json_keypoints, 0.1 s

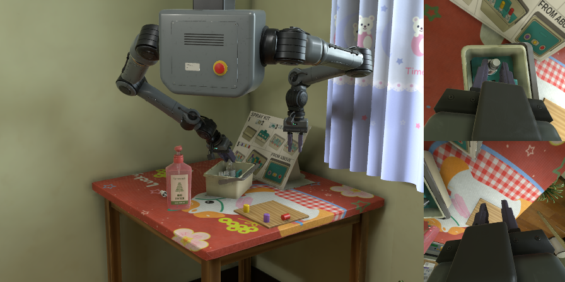R 440 -180 212, 0 0 -100, 15 -99 0, 29. L 494 119 126, 62 -26 -74, -25 -96 13, 26. Base. Camera -1818 -705 815, 90 35 -24, 37 -93 0
{"right": {"points": [439.4, -179.9, 332.0, 436.1, -155.5, 212.0, 443.6, -204.5, 212.1]}, "left": {"points": [419.2, 150.5, 214.7, 488.0, 96.6, 129.3, 499.5, 141.0, 123.1]}, "base": [0.0, 0.0, 0.000]}

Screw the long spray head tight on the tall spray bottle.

{"right": {"points": [439.8, -179.9, 331.9, 436.5, -155.6, 211.9, 444.0, -204.5, 212.0]}, "left": {"points": [418.1, 141.4, 216.4, 488.3, 95.6, 127.4, 499.8, 140.3, 125.5]}, "base": [-0.1, 0.2, 0.000]}
